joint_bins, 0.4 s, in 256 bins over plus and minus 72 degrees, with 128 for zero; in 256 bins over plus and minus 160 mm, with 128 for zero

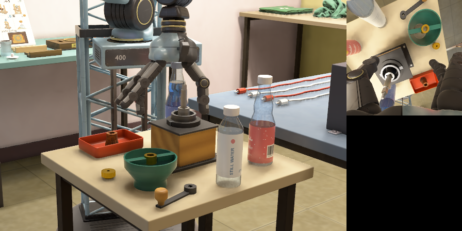R joints 51 56 73 106 110 -62 -39, 748 -44 969, 18 -5 -98, -6 -100 4, 134, tips 0 -79 176, 30 121 160, 0 79 178, -30 124 157. Torso joints 495. Camera 2004 -420 1318, -92 28 -27, 28 96 1

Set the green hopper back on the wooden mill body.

130 128 123 127 112 142 138 255 128 121 128 128 129 127 128 133 128 128 128 128 128
